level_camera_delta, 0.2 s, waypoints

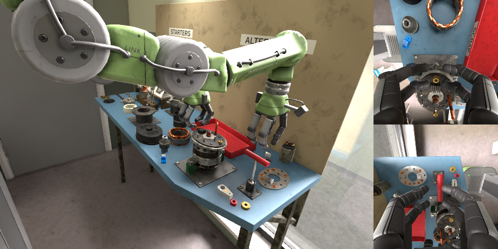R 243 306 548, 0 100 1, -81 0 -59, 25, tips 18 -21 146, 18 20 147, -18 21 147, -18 -21 147. L 47 354 732, 0 100 -1, 83 0 56, 22, tips 18 19 131, 18 -19 130, -18 -18 130, -18 18 130. Base. Camera 500, 2 43 90, 100 -4 0

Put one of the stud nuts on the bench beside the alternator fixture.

R500500500500500500501t500500500i500500500m500499500r500500500 L501507500500500500499t500500500i500500500m500501500r500499500 B500500500
